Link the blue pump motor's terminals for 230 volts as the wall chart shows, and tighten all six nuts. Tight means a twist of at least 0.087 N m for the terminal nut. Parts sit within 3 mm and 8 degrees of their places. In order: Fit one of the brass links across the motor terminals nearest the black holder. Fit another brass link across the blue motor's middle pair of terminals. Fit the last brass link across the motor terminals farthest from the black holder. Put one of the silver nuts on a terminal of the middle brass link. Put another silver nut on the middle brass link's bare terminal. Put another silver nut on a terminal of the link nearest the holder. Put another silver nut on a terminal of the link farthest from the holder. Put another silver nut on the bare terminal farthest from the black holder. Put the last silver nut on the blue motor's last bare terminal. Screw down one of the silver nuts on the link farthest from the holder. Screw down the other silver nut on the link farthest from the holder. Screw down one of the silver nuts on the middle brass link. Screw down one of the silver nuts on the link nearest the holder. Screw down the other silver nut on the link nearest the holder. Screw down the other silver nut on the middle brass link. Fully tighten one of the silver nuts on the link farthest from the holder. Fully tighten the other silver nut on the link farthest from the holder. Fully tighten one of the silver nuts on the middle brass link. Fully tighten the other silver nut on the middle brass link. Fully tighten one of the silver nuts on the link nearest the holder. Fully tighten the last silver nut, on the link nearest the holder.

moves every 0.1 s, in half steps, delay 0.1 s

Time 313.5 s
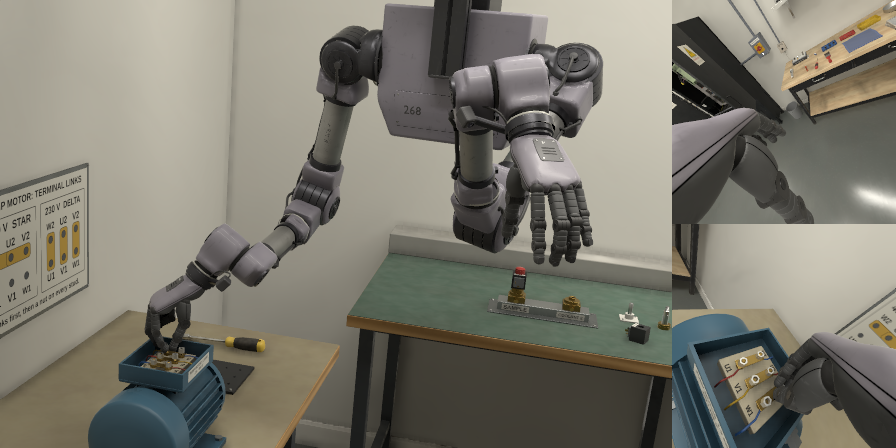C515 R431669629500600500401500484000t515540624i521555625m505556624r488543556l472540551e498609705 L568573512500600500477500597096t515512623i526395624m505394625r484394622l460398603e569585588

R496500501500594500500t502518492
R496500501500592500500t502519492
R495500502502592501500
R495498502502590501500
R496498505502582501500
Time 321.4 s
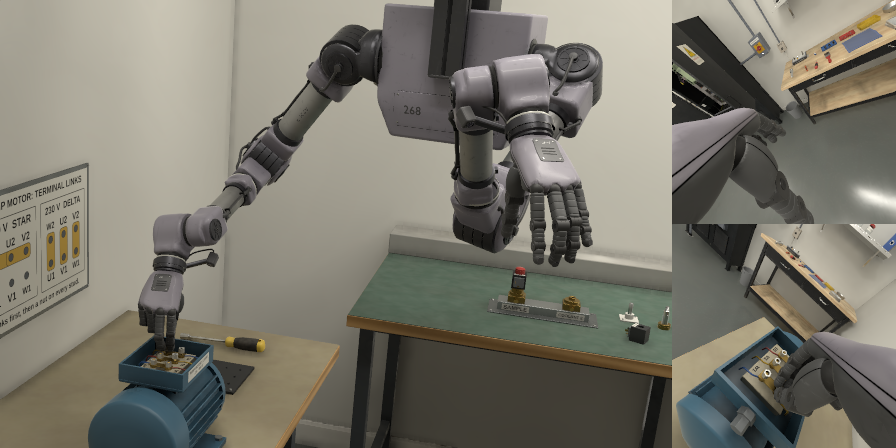C515 R431668631501600500487500401000t515541623i521555625m505557625r488541557l473539553e468592720 L568573512500600500477500597096t515512623i526395624m505394625r484394622l460398603e569585587

R501500496501592503500
R499500497501590503500
R499502497499592502500
R499502497499592502500
R497500497502592501500
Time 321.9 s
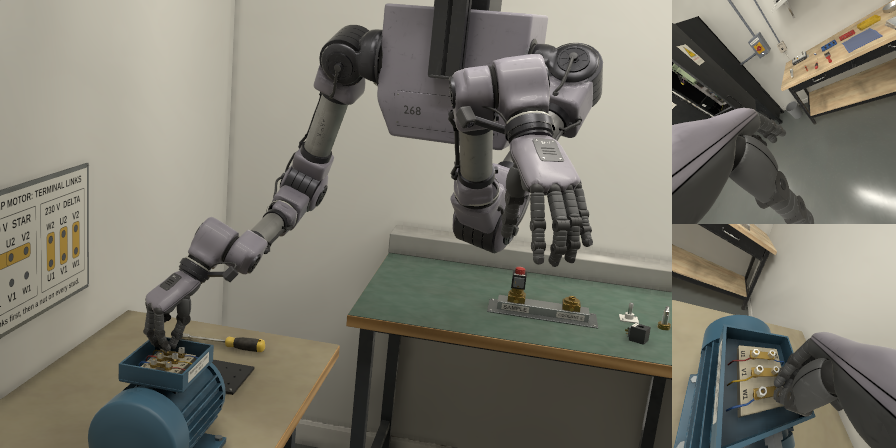C515 R431668630501600499417500445000t515540623i521555625m505556625r488542556l472539551e490604715 L568573512500600500477500597096t515512623i526395624m505394625r484394622l460398603e569585587

R497500497502592501500
R497500497502594501500
R496500499502592501500
R496500499502592501500
R496500499502592501500
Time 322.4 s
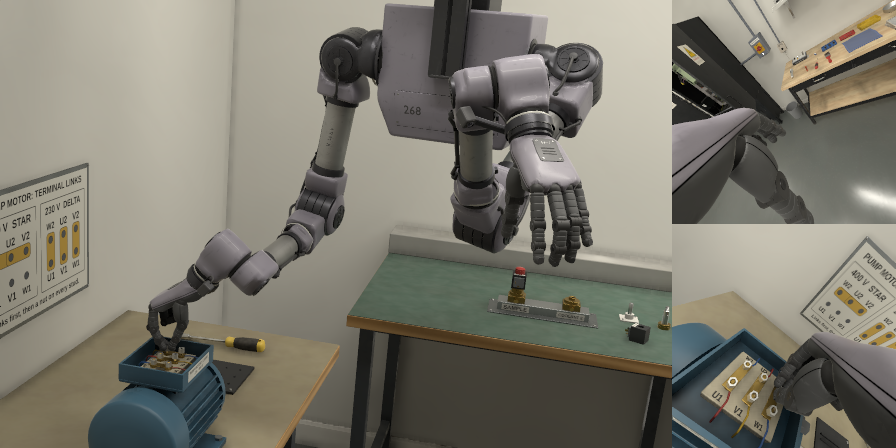C515 R431668629500600499404500527000t515540624i521554625m505556624r488542556l472539551e500612694 L568573512500600500477500597096t515512623i526395624m505394625r484394622l460398603e569585588

R496500501502592501500
R496500501503586499500
R495500502501582498500t503515494i499492497m500494497r500501499l500501500
R497500503500570500500t501506498i500497499m500497499
R497500503502556501500t500499500i500501500m500501500r500499500l500499500
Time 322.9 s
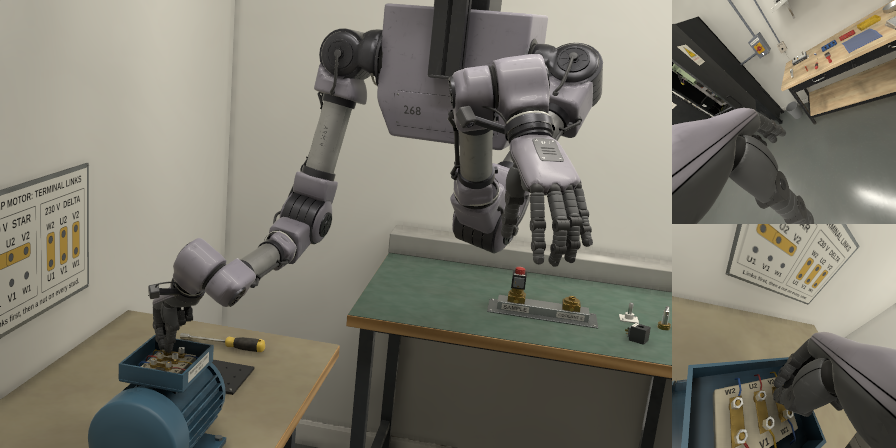C515 R430669629500600499452501588001t515539624i521554625m505556624r488543556l472540551e493611673 L568573512500600500477500597096t515512623i526395624m505394625r484394622l460398603e569585588

R499500504503540499500r500499501l500499500
R499500504503524499500i500501500m500501500
R499500502501514498500t501500500i500502500m500501500
Rt501500499i500503500m500503500
Rt501498499i500504500m500504500
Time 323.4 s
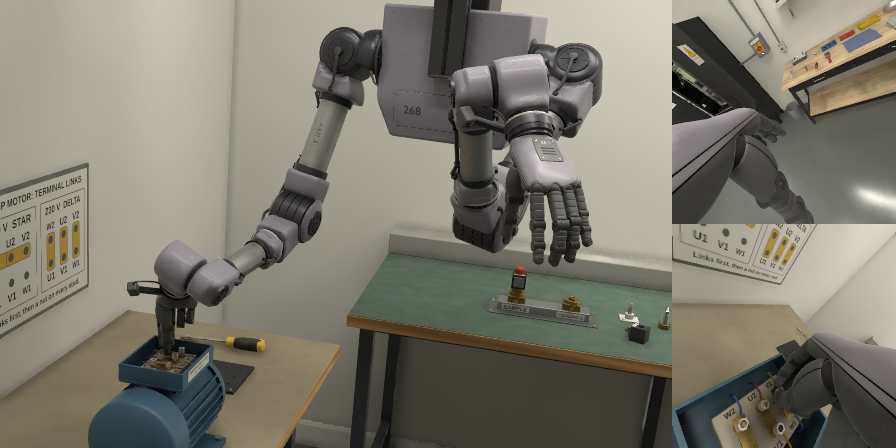C515 R430668629500600500478500598006t514536624i521556625m505558625r488542557l472539551e488609666 L567573512500600500477500597096t515512623i526395624m505394625r484394622l460398603e569585587

Rm500503500
Rm500500499
R500494500500494500500m500498500
R502490501500488500500i500501500m500499500r500499504l500499504
R502490501500478500500t500499501m500500501r500499505
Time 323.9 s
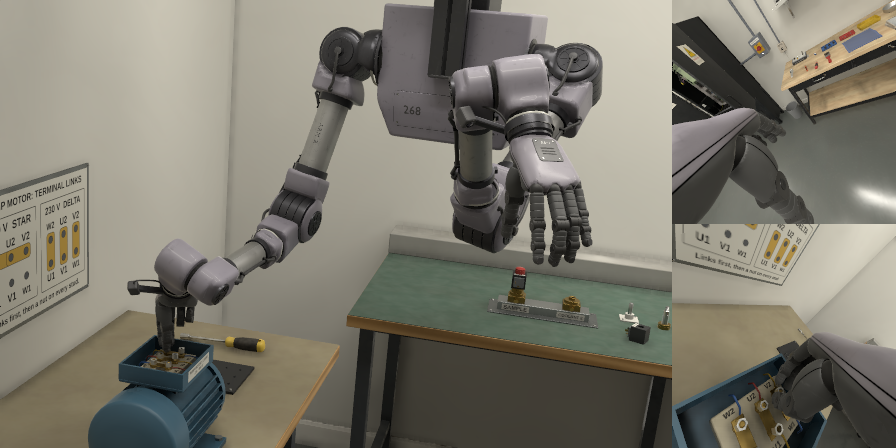C515 R430668630500600500475500597010t515535623i522560625m505560624r488542557l472539551e488609667 L567573512500600500477500597096t515512623i526395624m505394625r484394622l460398603e569585587

R503490499500468500500m500501501r500498506l500498505
R503492499500452500500t500499501r500499505l500499505
R503496499500436500500r500500504
R504500501500420500500r500500503
R503500503499408502500
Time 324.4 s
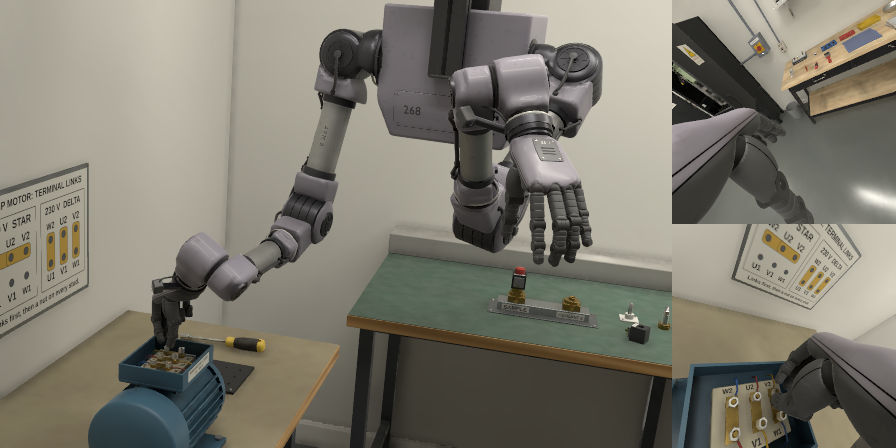C515 R430666629501600500436500577012t515533624i522560625m505561625r489540565l473537559e494612674 L568573512500600500477500597096t515512623i526395624m505394625r484394622l460398603e569585587

R503500503499404502500
R501500503500400500500
R499500502498398499500
R499500504498398499500
R499500504498402499500
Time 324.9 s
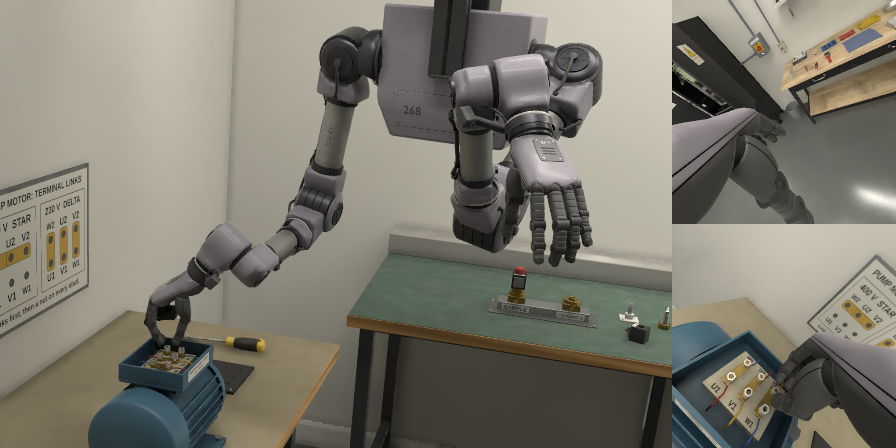C515 R431666630500600501400500495012t515533624i522560625m505561625r489540566l473537559e500611698 L568573512500600500477500597096t515512623i526395624m505394625r484394622l460398603e569585587

R499500502498402499500
R499500502498400499500
R497500501496400499500
R497500501497400497500
R497500501499400497500
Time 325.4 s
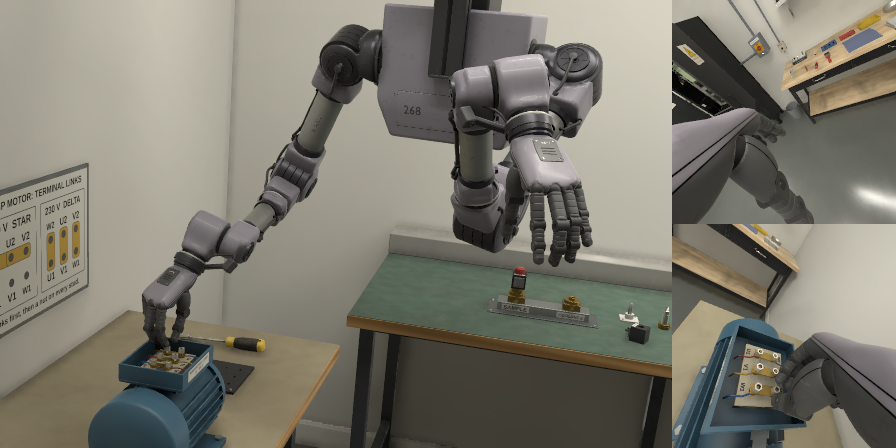C515 R431666631499600501445500417012t515533624i522560625m505561625r489540566l473537559e484600719 L568573512500600500477500597096t515512623i526395624m505394625r484394622l460398603e569585587

R496498501499402497500
R496498501499404497500
R496498501501402498500
R496498499501400498500
R497496497499402496500
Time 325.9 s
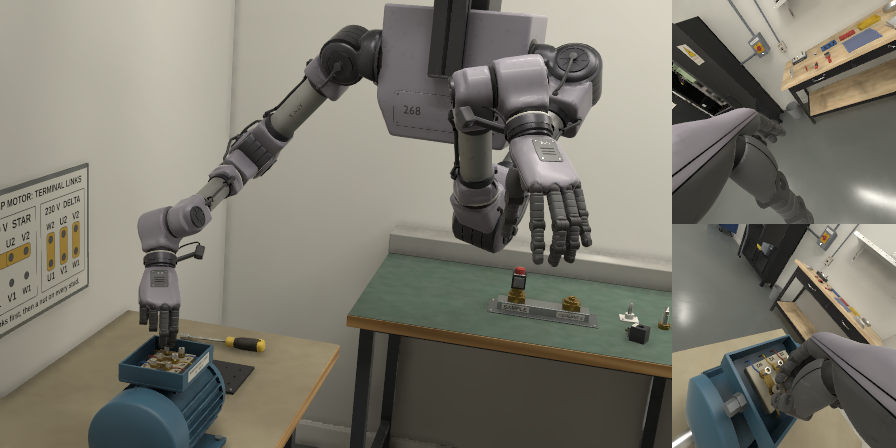C515 R430666631498600501532501405012t515533624i522560625m505561625r489540566l473537559e461588718 L567573512500600500477500597096t515512623i526395624m505394625r484394622l460398603e569585587

R499496496499400496500
R501498496501406496500
R503500497501418496500
R501502498501436496500
R500504500503452499500
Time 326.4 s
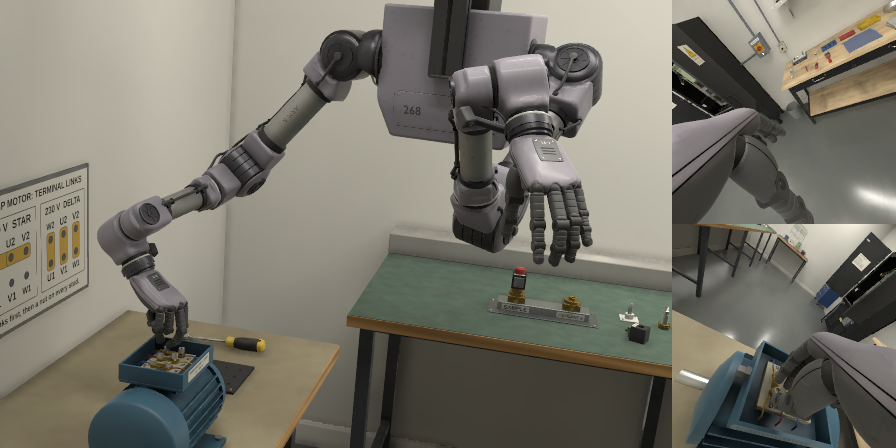C515 R430666630500600499592500460012t515533624i522560625m505561625r489540566l473537559e457594696 L568573512500600500477500597096t515512623i526395624m505394625r484394622l460398603e569585588

R500506500503466499500
R500510500503476499500t500501500m500499500
R500508500502486501500t500505500i500497500m500495500
R502506501i500496500
Rt500505500m500494500
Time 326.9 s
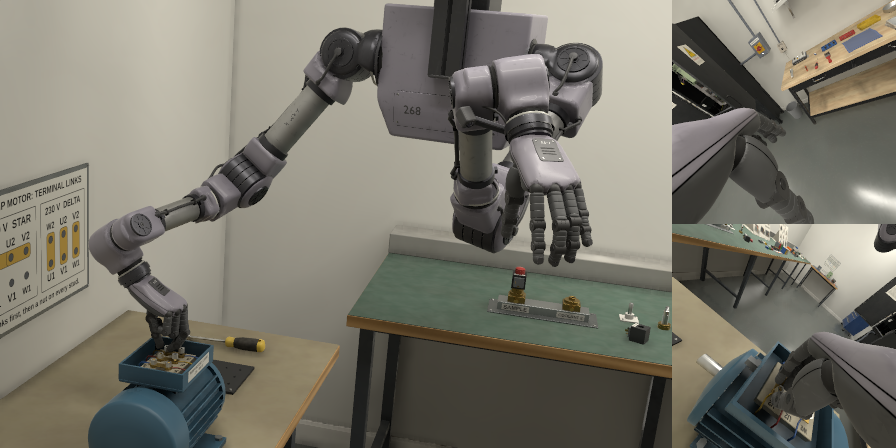C515 R430668630500600500599500484008t515536625i522559625m505558626r489540566l473537559e459597685 L567573512500600500477500597096t515512623i526395624m505394625r484394622l460398603e569585588

Ri500496500m500499500
Rt500500499i500496500
R499500502500502500500t501506498i500498499m500496498
R499500502500508500500t501513496i500496498m500492497r500500498l500501498
R499500502500516500500t502516495i500495498m500491496r500500497l500500497
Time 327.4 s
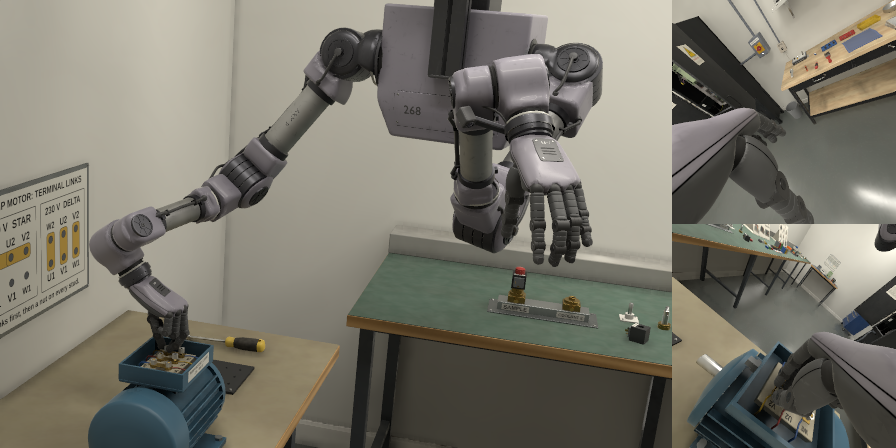C515 R430668630500600500598500483003t515538624i521556625m505556626r489540566l473537559e459597685 L568573512500600500477500597096t515512623i526395624m505394625r484394622l460398603e569585587

R499500502500528500500i500494498
R501500503500544500500t502516494i499493497m500491495r500500497l500500498
R501502503500562500500t502517493i499492496m500490495r500500497l500500498
R501502504500578500500t502518493i499491497l500500498
R503500503500588500500i499491497m500490495r500500497l500500498
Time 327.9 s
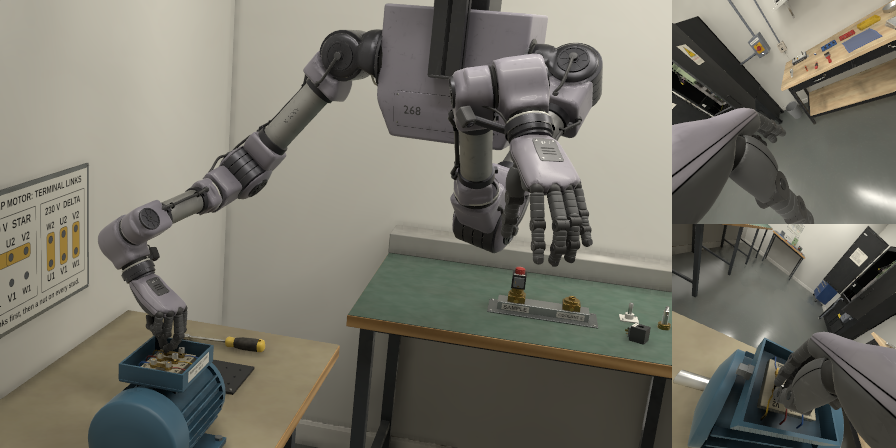C515 R430669631499600500584501445000t515540624i521556625m505555625r489540561l473538555e458595696 L567573512500600500477500597096t515512623i526395624m505394625r484394622l460398603e569585587

R503500503498592499500l500501498
R504502501498594499500i499490496r500501497l500501498
R504502501500594500500
R504502499498596499500
R503502499498594499500t501516494r500501499l500501499
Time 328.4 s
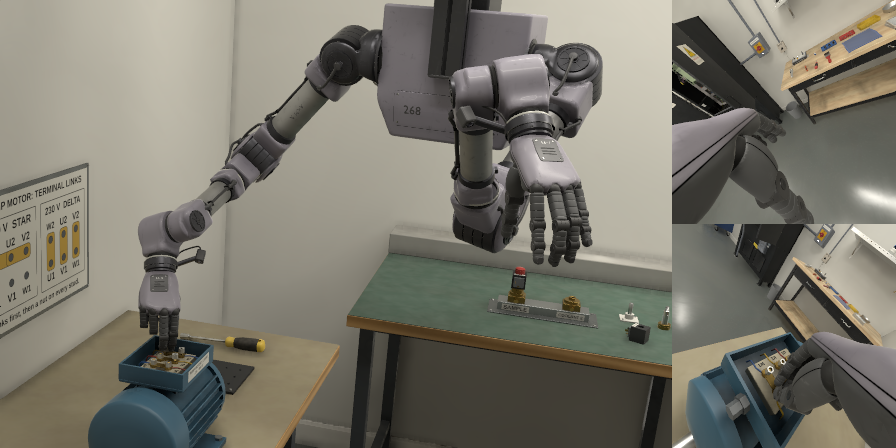C515 R431668631500600501514501401000t515541624i521557625m505555626r488541557l473539552e463590717 L567573512500600500477500597096t515512623i526395624m505394625r484394622l460398603e569585587

R503500497500594500500
R503500497499592502500
R501502496499594502500t501516493r500501499l500501499
R501502496499594502500
R499500496499594502500
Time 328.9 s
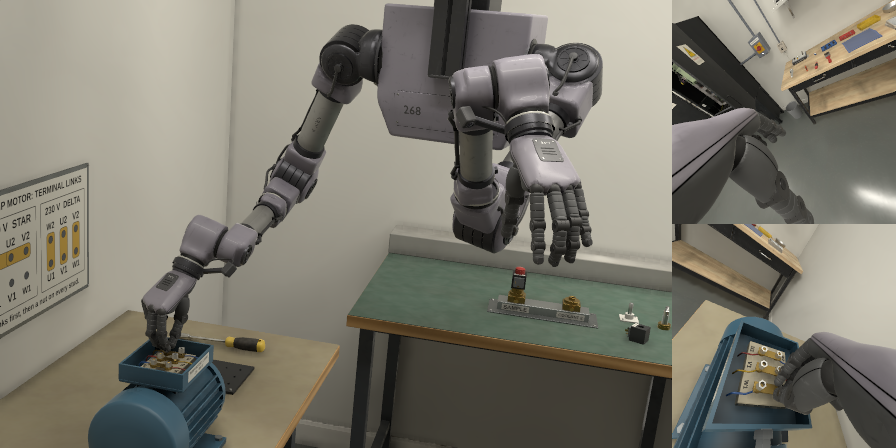C515 R431669630500600500433501426000t515540624i521556625m505554625r488542556l472540551e484601719 L568573512500600500477500597096t515512623i526395624m505394625r484394622l460398603e569585587

R499500496500596500500
R498500495500596500500
R497500497499596502500
R497500497501594503500
R497500497502596501500
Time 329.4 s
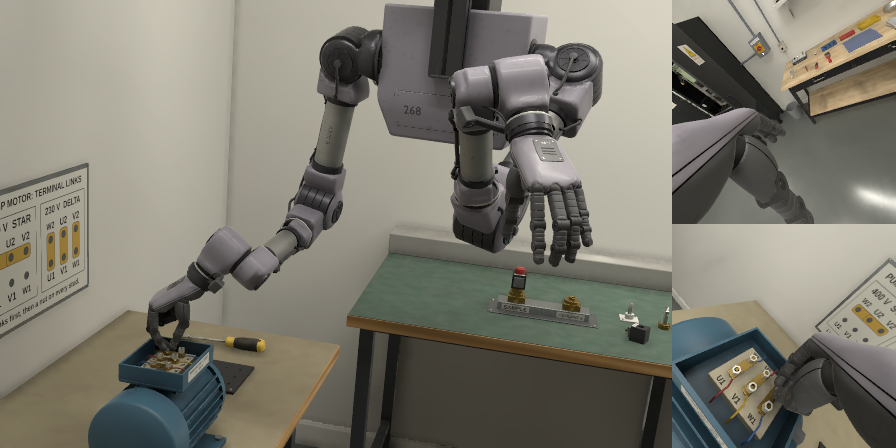C515 R431669630500600499400500505000t515540624i521556625m505554625r488542556l472540551e499611700 L568573512500600500477500597096t515512623i526395624m505394625r484394622l460398603e569585588

R495500496500592500500
R494500498500594500500
R494500498500592500500
R496500501502586501500t501516494i499492497m500493496r500501500
R496500501502574501500t500507498i500497499m500497499
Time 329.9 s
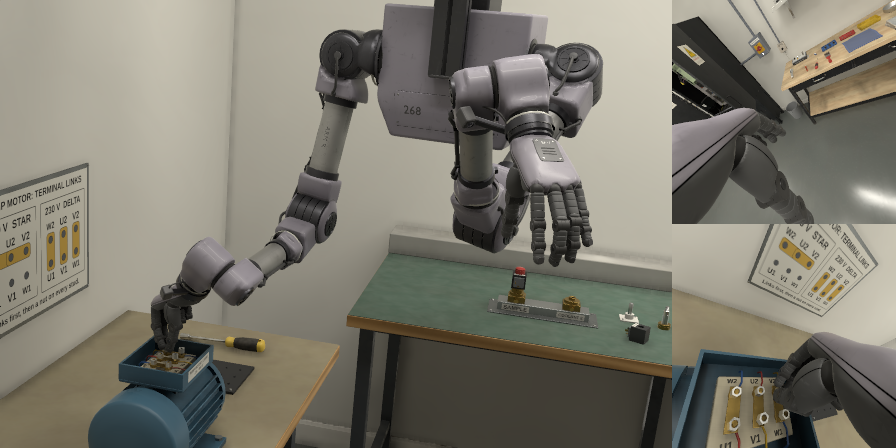C515 R431669629500600499438501578000t515539624i521555625m505554625r488542556l472540551e496612677 L568573512500600500477500597096t515512623i526395624m505394625r484394622l460398603e569585588

R495500502502562501500t500499500i500501500m500501500r500499500
R497500503500544500500r500499500
R499498502500530500500i500501500
R499498502500516500500t501500500i500501500m500501500
Rt501500500i500502500m500502500
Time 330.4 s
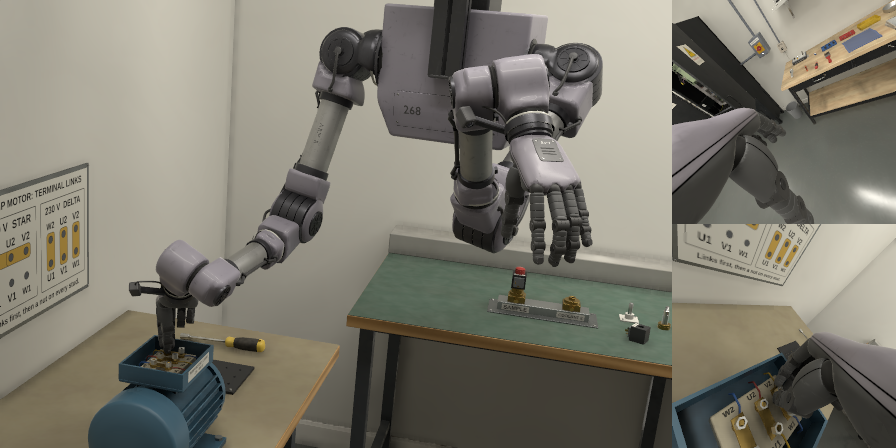C515 R430668630500600500477500597005t514536624i521557625m505555625r488542556l472540551e488610667 L567573512500600500477500597096t515512623i526395624m505394625r484394622l460398603e569585587

Rt501498499i500505500m500504499
Rt501498499i500504500
Ri500501500m500502500
Rt500499500
Ri500499500m500501500r500499505l500499504
Ri500501500m500501500l501497505
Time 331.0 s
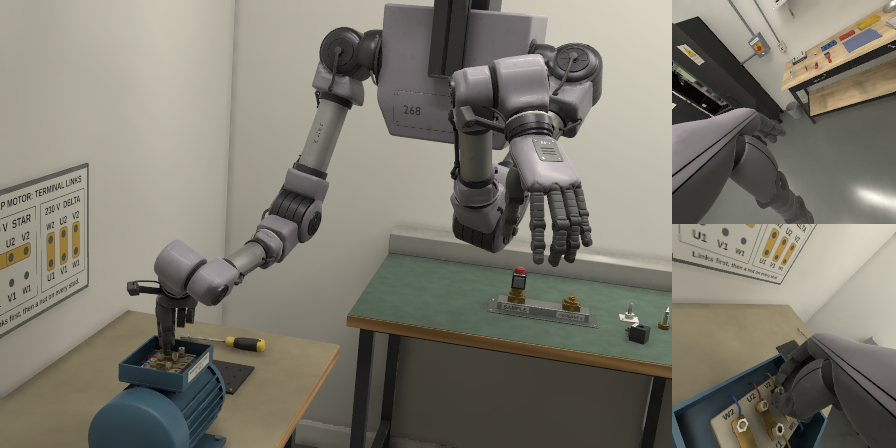C515 R430668630500600500478500597011t515534624i522560625m505559625r488542556l472540551e488609666 L567573512500600500477500597096t515512623i526395624m505394625r484394622l460398603e569585587

Rr500499505l501498506
Rm500501501r500499505l500499505
R500498500500496500500r500499505
R500492500500490500500t500499500l500500502
R503490499500482500500
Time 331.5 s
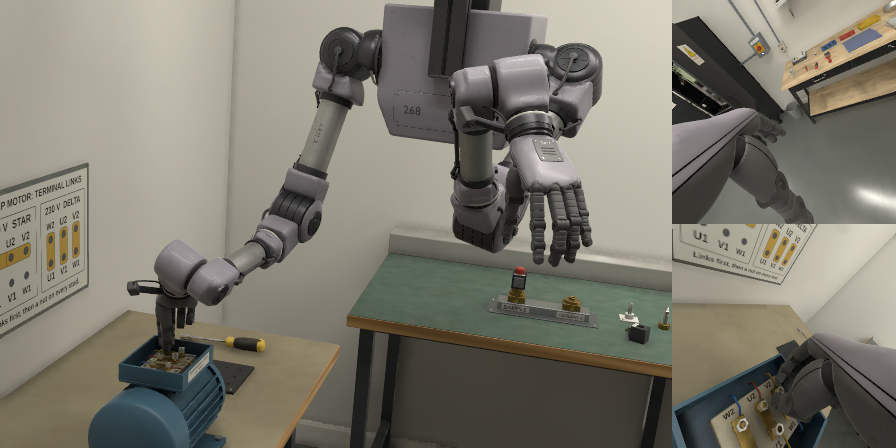C515 R430668630500600500476500597012t515533624i522561625m505561626r489540564l473538558e488609667 L567573512500600500477500597096t515512623i526395624m505394625r484394622l460398603e569585587

R503490499500470500500r500500501
R503492499500452500500
R503496499500436500500
R504500501500418500500
R503500503500400500500
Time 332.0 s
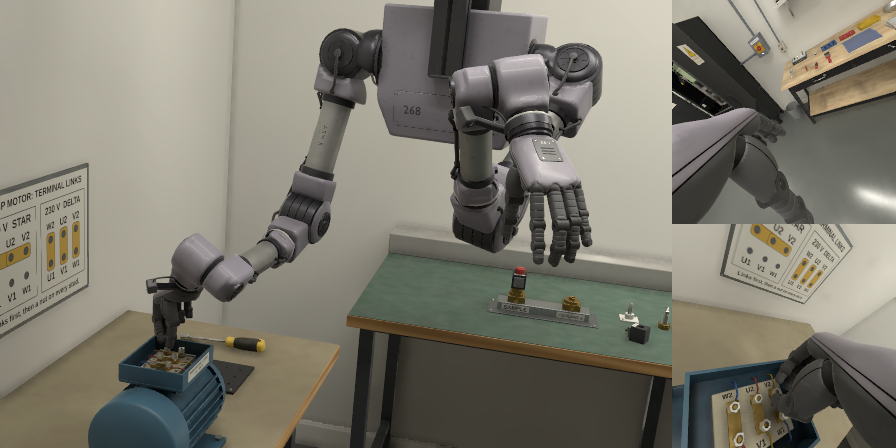C515 R430666629500600500444500583013t515532624i522561625m505561626r489540566l473538559e494612673 L567573512500600500477500597096t515512623i526395624m505394625r484394622l460398603e569585587

R503500503499394502500
R501500503499390502500
R501500504498392499500
R499500504498388499500
R499500504498390499500
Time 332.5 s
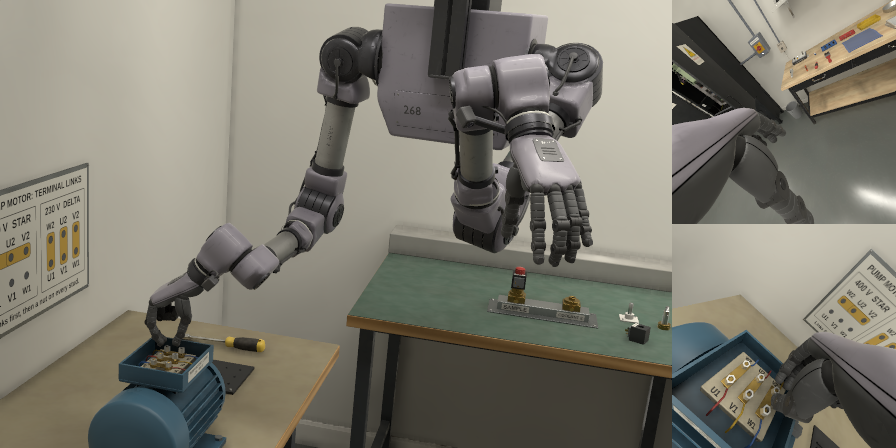C515 R431666630500600501400500500013t515532624i522561625m505561626r489540566l473538559e499611699 L568573512500600500477500597096t515512623i526395624m505394625r484394622l460398603e569585587

R499498502498390499500
R497498501496390499500
R497500503497392497500
R497500503499394497500
R496498501499400497500
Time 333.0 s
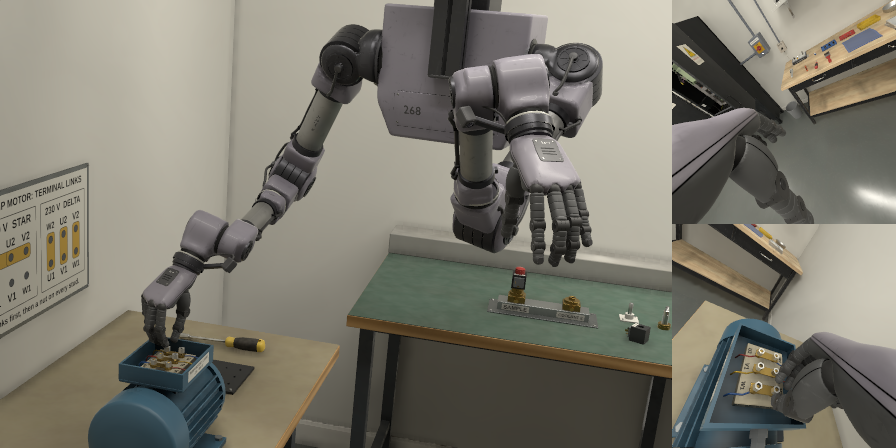C515 R431666631500600501448501414013t515532624i522561625m505561626r489540566l473538559e481598721 L568573512500600500477500597096t515512623i526395624m505394625r484394622l460398603e569585587

R496498501499406497500
R496498499499406497500
R496498499499404497500
R497498497501400496500
R498496495501394496500
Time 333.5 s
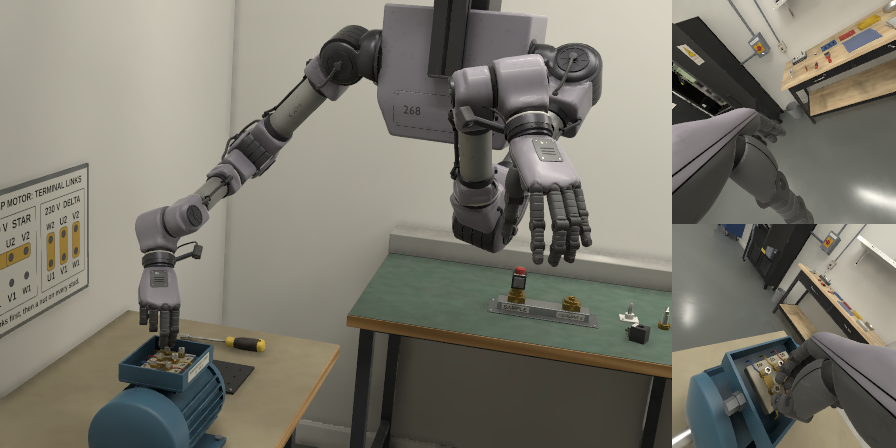C515 R430666631498600500536501407013t515532624i522561625m505561626r489540566l473538559e459588716 L567573512500600500477500597096t515512623i526395624m505394625r484394622l460398603e569585588

R502496494499404496500
R503500497501416496500
R502504501503438499500
R501506498503454499500
R499508502503468499500
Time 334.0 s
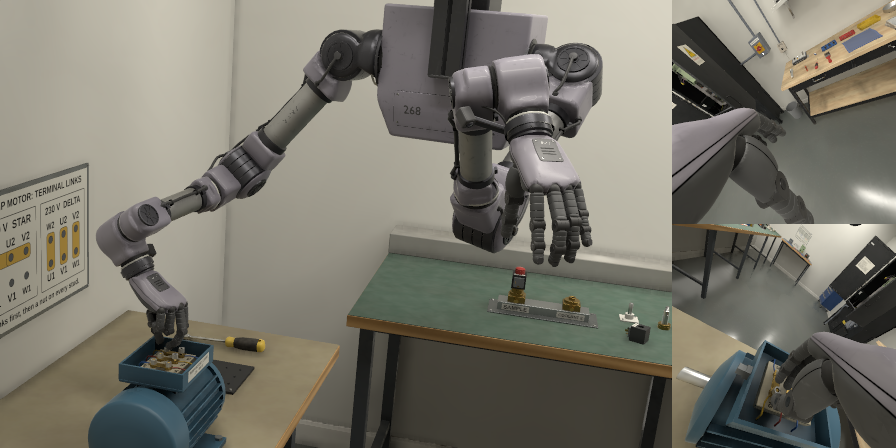C515 R430667630499600499593500462013t515532624i522561625m505561626r489540566l473538559e458595694 L567573512500600500477500597096t515512623i526395624m505394625r484394622l460398603e569585588

R500508500501480498500m500497500
R502508501501490498500t500504501i500497501m500494500
hold
R500502500502500501500t500504500i500496500m500494499
Rt500506500i499494500
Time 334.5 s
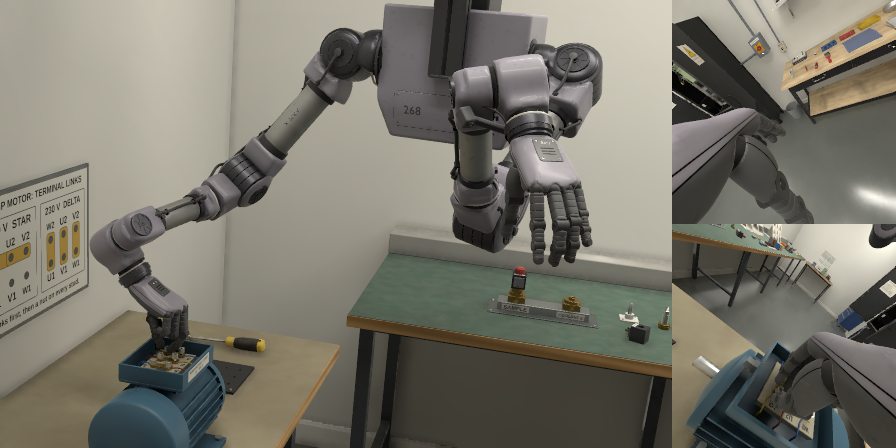C515 R430669630501600499598499479008t515535625i521559626m505556626r489540566l473538559e459597686 L568573512500600500477500597096t515512623i526395624m505394625r484394622l460398603e569585588

R500500500500502500500t500506500i499494500m500499500
R499500502500504500500t500503499i500498499m500498499
R499500502500510500500t501510496i500496497m500494497r500500498l500500499
R500500500500518500500t502514493i500494496m500491495r500500497l500500497
R499500502500532500500t502514494m500492496
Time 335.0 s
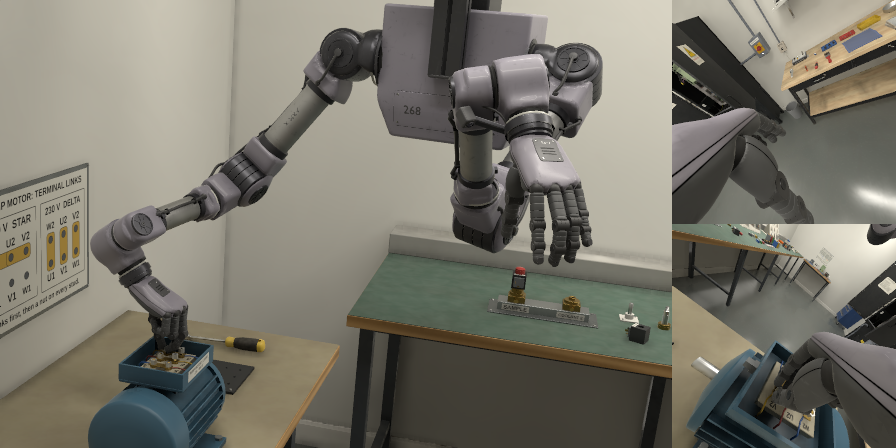C515 R430669630500600500597500475003t515537625i521556625m505555626r489540566l473538559e459597687 L568573512500600500477500597096t515512623i526395624m505394625r484394622l460398603e569585587

R499500502500548500500t502514495i499493498m500492496r500500497
R501500503500566500500t502515495i499492498m500491496r500500497l500500498
R501500503500580500500t502516494i499491497m500490495l500500498
R501500503500586500500t502518493i499490496m500489495r500500497l500500498
R503500503500590500500t501518493l500501498
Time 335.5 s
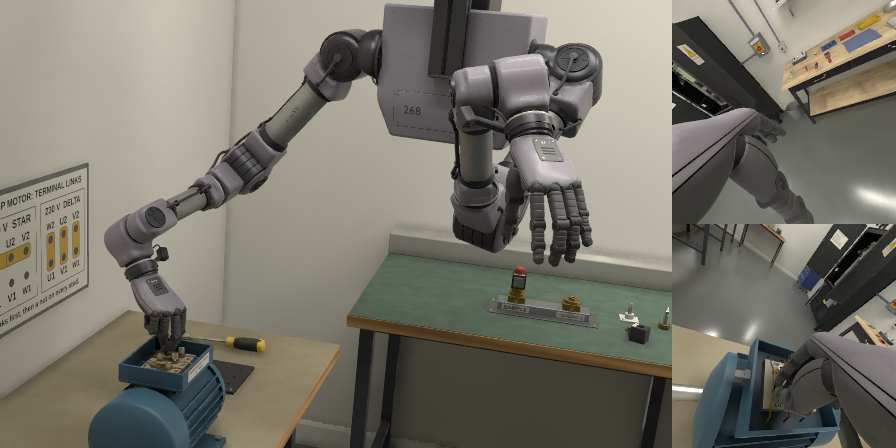C515 R430669630500600500573500431000t516539624i521556625m505554625r489540561l473538555e458593703 L567573512500600500477500597096t515512623i526395624m505394625r484394622l460398603e569585587

R503500503499592502500r500501497l500501498
R504502501499592502500m500490495l500501498
R504502499498594499500
R503500499498592499500t501516494i499489496r500501498l500501498
R503500497500592500500
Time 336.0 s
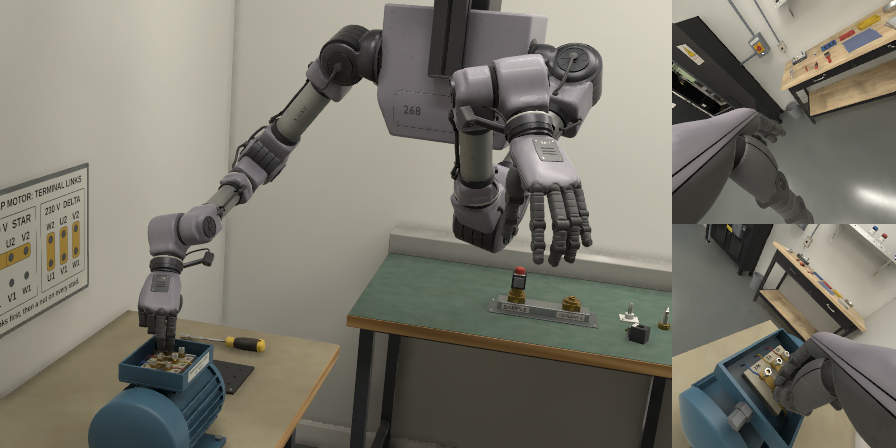C515 R431669630500600501496501400000t516540624i521556625m505553626r488541557l473539552e468592720 L567573512500600500477500597096t515512623i526395624m505394625r484394622l460398603e569585587

R503500497499594502500
R503500497499596502500
R501500496499592502500
R499500496500594500500
R499500496500592500500
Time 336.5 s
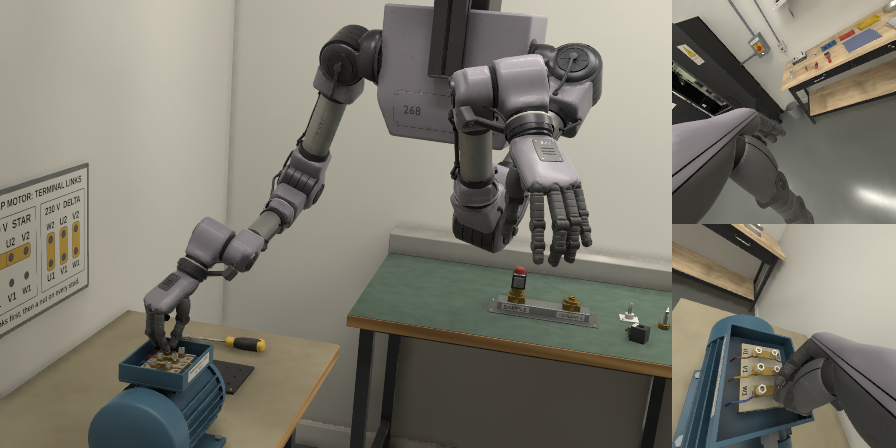C515 R431669630500600500421500438000t516540624i521556625m505553625r488542556l472540551e491605714 L567573512500600500477500597096t515512623i526395624m505394625r484394622l460398603e569585587

R499500496499594502500
R499500496501594503500
R498500495502594501500
R498500495500596500500
R495500496500594500500
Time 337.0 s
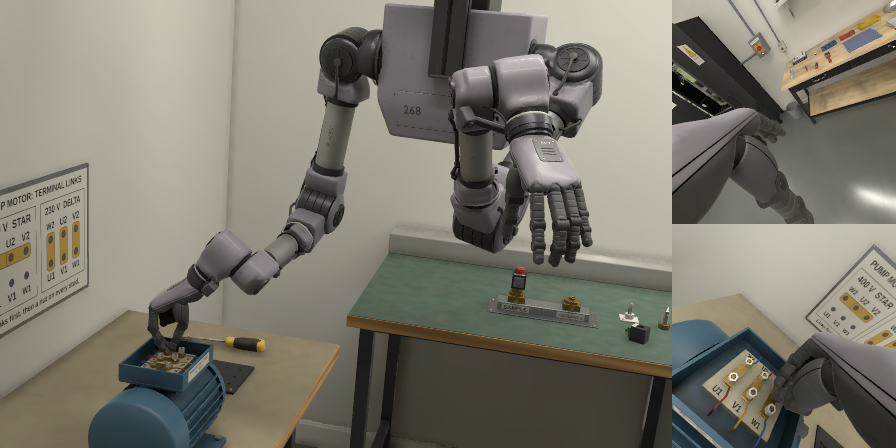C515 R431669629500600500402500520000t516539624i521555625m505553625r488542556l472540551e500612693 L568573512500600500477500597096t515512623i526395624m505394625r484394622l460398603e569585588

R495500496500594500500
R496498499500588500500t501518493r500501500l500501500
R496498499500582500500t500514495i499493497m500493497
R496498501502568501500t500505499i500497499m500498499l500500501
R496498501502556501500t500499500i500501500m500500499r500499500l500499500
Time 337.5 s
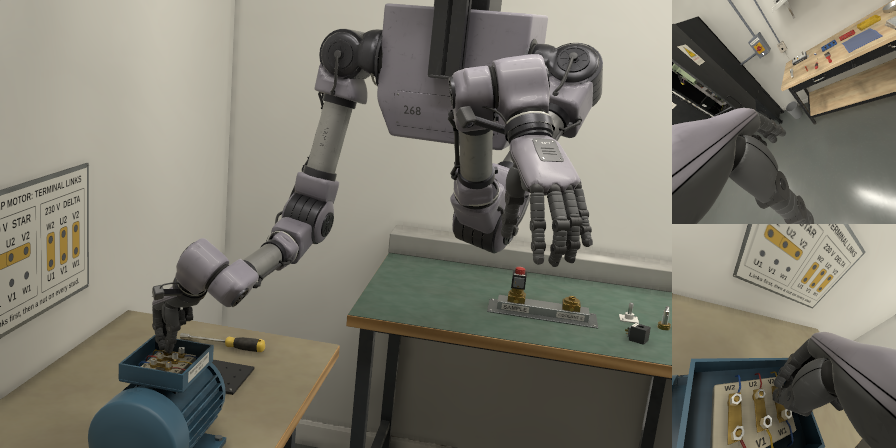C515 R430669629500600499448501585000t515539624i521555625m505553625r488543556l472540551e493611672 L568573512500600500477500597096t515512623i526395624m505394625r484394622l460398603e569585588

R497498501500538500500m500501500
R498498499500524500500t501500500i500501500
Rt501500500i500501500m500501500
Rt501498499i500503500m500503499
Rt500496499i501505500m500507499r500499503l500499503
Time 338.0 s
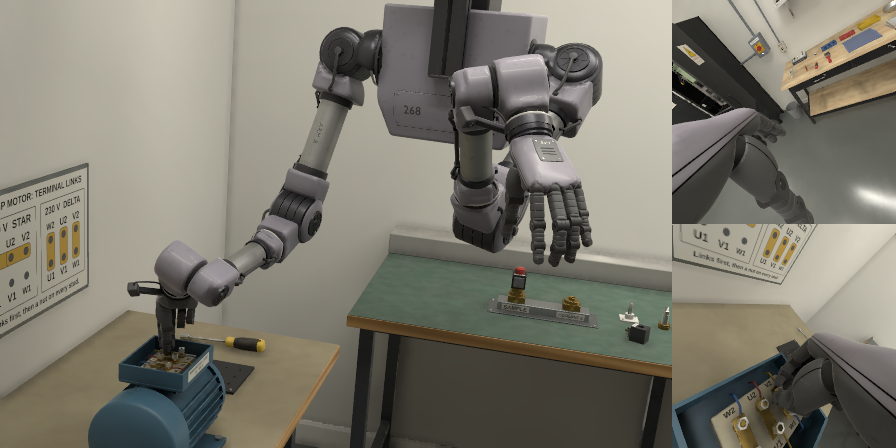C515 R430669629500600500477500597005t515536625i521557625m505555626r488542556l472539551e488609666 L567573512500600500477500597096t515512623i526395624m505394625r484394622l460398603e569585587

Rt500495499i500505500m500507499r500499505l500499504
R500500500t499498500i500502500r500499508l500499506
Rm500501500l500499505
Rm500499501r500500505l500499504
Rl500500503
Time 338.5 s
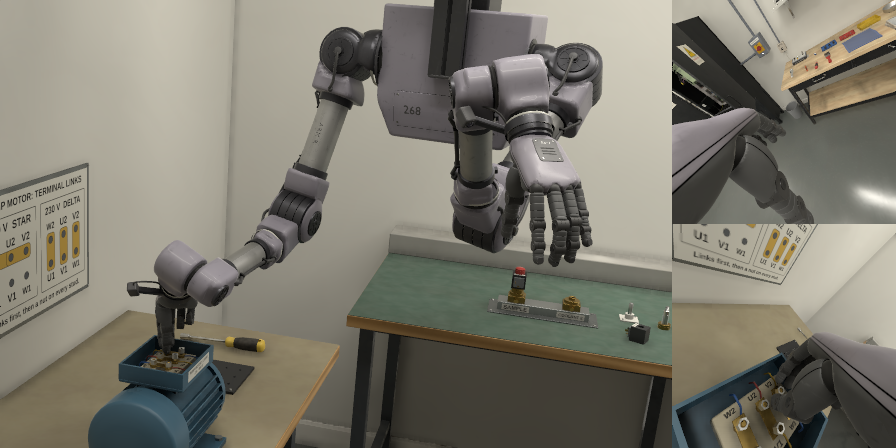C515 R430669629500600500477500597015t515532624i522561625m505562625r489540563l473538557e488609666 L567573512500600500477500597096t515512623i526395624m505394625r484394622l460398603e569585587

hold
Rl500500501
R500496500500496500500
R502490501500488500500
R502488501500478500500
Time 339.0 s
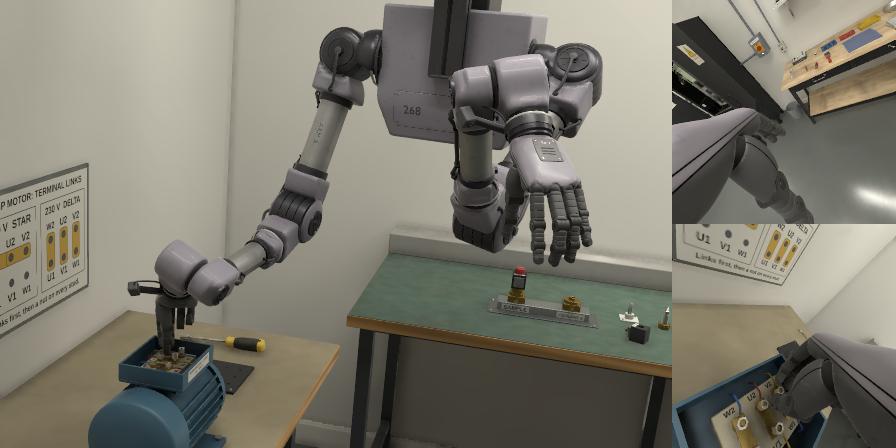C515 R430668629500600500475500597014t515533624i522561625m505561626r489540566l473538560e488609666 L567573512500600500477500597096t515512623i526395624m505394625r484394622l460398603e569585587

R502490501500466500500
R503494499500448500500
R504496499500430500500
R504500501500412500500
R503500503500398500500
